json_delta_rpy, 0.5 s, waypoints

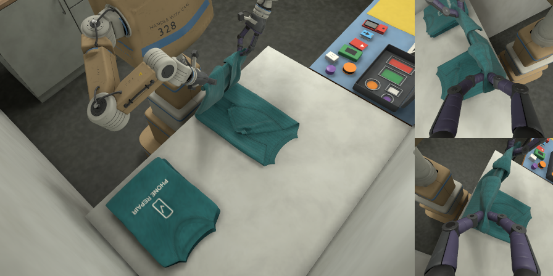R 311 -90 248, -6 59 -81, 91 36 19, 2, tips 0 -7 143, 0 12 143. L 318 99 250, -6 -59 -81, -92 35 -19, 2, tips 0 14 145, 0 -5 146. Base. Camera 855 -611 1163, -37 33 -87, 74 67 -6

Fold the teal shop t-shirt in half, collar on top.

{"right": {"position": {"x": -0.9, "y": -0.4, "z": 0.3}, "rotation": {"roll": 0.0, "pitch": -0.1, "yaw": 0.1}, "grip": 0.00, "thumb": {"thumb_x": 0.0, "thumb_y": 20.9, "thumb_z": -12.3}, "index": {"index_x": 0.0, "index_y": -30.4, "index_z": -17.3}}, "left": {"position": {"x": -0.8, "y": -0.2, "z": 0.4}, "rotation": {"roll": 0.0, "pitch": -0.1, "yaw": -0.1}, "grip": 0.00, "thumb": {"thumb_x": 0.0, "thumb_y": -25.6, "thumb_z": -14.0}, "index": {"index_x": 0.0, "index_y": 35.9, "index_z": -25.4}}, "base": {"forward": 63.9, "left": 1.5, "turn_left": 0.1}}
